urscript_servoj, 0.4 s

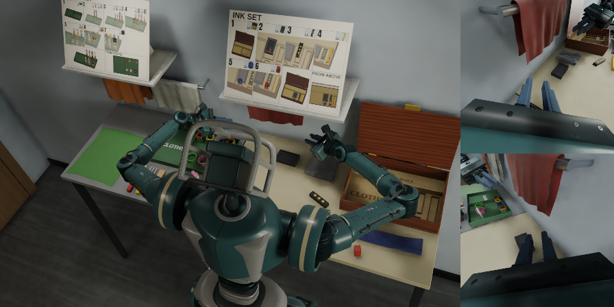R joints 77 42 -95 92 106 -12 -43, 588 -47 171, 50 77 -40, 87 -44 23, 18. L joints 50 62 -55 78 136 -47 -90, 579 296 172, 50 -77 -40, -87 -44 -24, 20. Torso joints 429. Base. Camera -568 -419 1512, 56 36 -75, 39 -91 -15
servoj([1.3415, 0.7343, -1.6572, 1.6011, 1.8545, -0.2036, -0.7506]) # right
rq_move(213) # right
servoj([0.8669, 1.0859, -0.9645, 1.3691, 2.3671, -0.8245, -1.5643]) # left
rq_move(208) # left
set_torso([0.429])
set_base([0.000, 0.000, 0.0000])

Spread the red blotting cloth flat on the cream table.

servoj([1.2173, 0.6694, -1.4285, 1.4683, 2.0291, -0.3974, -1.0006]) # right
servoj([0.9315, 0.9687, -0.9588, 1.1871, 2.3735, -0.9719, -1.5933]) # left
set_base([0.000, 0.000, 0.0001])
